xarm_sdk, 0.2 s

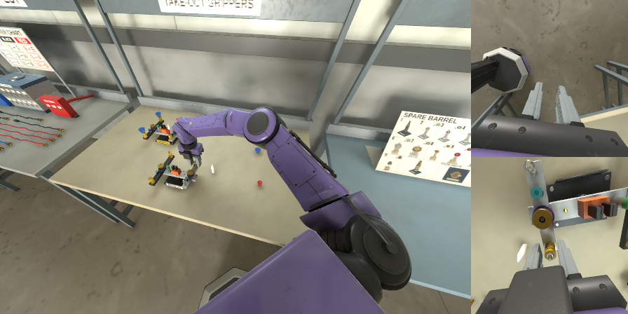R 630 -111 85, 0 0 -100, 70 71 0, 30. L 351 429 221, 0 0 -100, 96 27 0, 26. Base. Head -30 48. Camera 118 -39 668, 58 -33 -75, -50 -87 0
right.set_servo_cartesian([629.6, -110.5, 85.0, -179.9, 0.2, 135.6])
right.set_gripper_position(273)
left.set_servo_cartesian([350.5, 429.4, 221.2, -179.9, -0.2, 105.8])
left.set_gripper_position(235)
base.move(0.0, 0.0, 0.0)
head.move(-29.9, 48.4)

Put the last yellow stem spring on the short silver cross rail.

right.set_servo_cartesian([628.7, -112.1, 117.8, -179.9, 0.2, 135.6])
left.set_servo_cartesian([350.4, 429.2, 221.3, -179.9, -0.2, 105.8])
